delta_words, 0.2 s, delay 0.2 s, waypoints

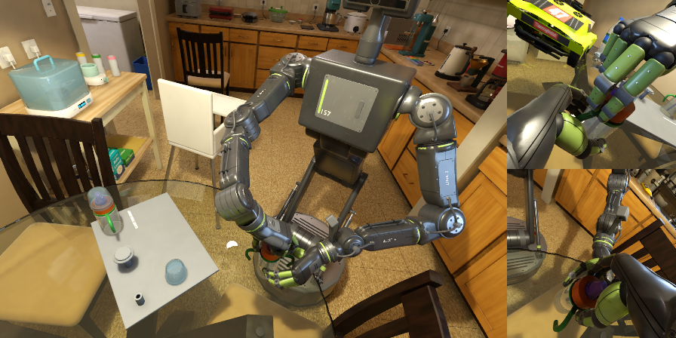R 93 572 366, 0 100 0, 100 0 5, 63, tips 15 8 124, 23 86 126, 6 86 126, -10 40 66, -21 39 59. L 101 634 363, -84 42 33, 37 1 93, 53, tips 16 -13 124, 22 -81 126, 4 -81 125, -12 -77 122, -28 -76 109. Base. Camera 693, 5 64 77, 100 -8 0

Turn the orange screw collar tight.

R left 1 down 1 tipaway 0 close 18t500512500i500490500m500488500r500500500l500500500 L down 2 cw 1 close 15t498474495i499514498m500509498r500504499l500499500 B500500500
